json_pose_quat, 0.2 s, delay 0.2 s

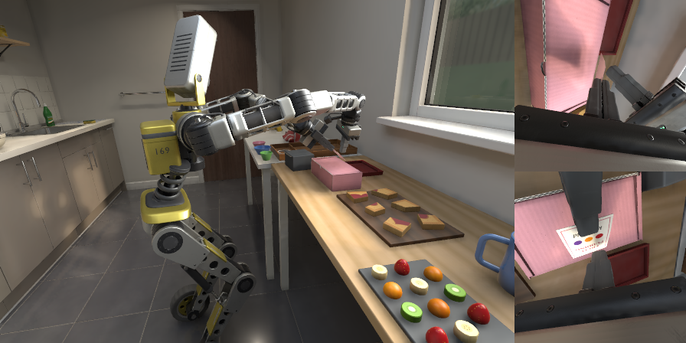R 628 -159 131, 8 30 -95, 24 92 31, 0. L 570 -150 146, 74 -20 -64, 62 -17 77, 0. Base. Camera -97 -961 405, 36 87 -33, 92 -40 -5
{"right": {"position": [0.628, -0.159, 0.131], "rotation": [0.019, 0.128, 0.980, 0.153], "gripper": 0.000}, "left": {"position": [0.570, -0.150, 0.146], "rotation": [0.336, 0.719, 0.551, 0.259], "gripper": 0.000}, "base": [0.000, 0.000, 0.000]}

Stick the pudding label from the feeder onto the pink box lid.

{"right": {"position": [0.628, -0.159, 0.130]}, "left": {"position": [0.570, -0.148, 0.131], "rotation": [0.337, 0.721, 0.548, 0.257]}}
